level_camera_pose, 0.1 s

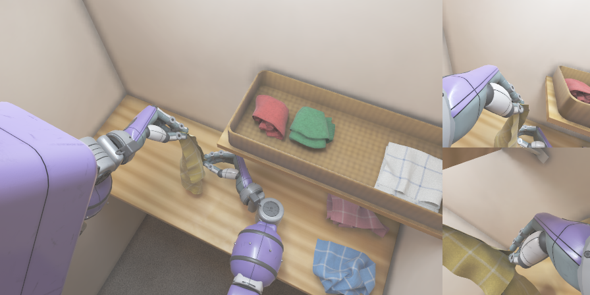R -77 816 418, -96 5 29, 29 0 96, 1, tips 15 37 124, 21 55 125, 4 52 125, -13 52 122. L -119 611 385, 69 71 14, 11 9 -99, 0, tips 15 -40 125, 22 -50 126, 4 -48 126, -13 -47 122. Base. Camera 1748, -4 87 49, 100 5 0
R481704354404505529529500596001t500500500i500500500m500500500r500500500 L470653346569571514511509401000t500500500i500500500m500500500r500500500 B500500500

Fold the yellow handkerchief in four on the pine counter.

R481704354404505529529500596000t500504500i500495500m500495500r500495500 Lt502480492i498512495m501507497r500499499
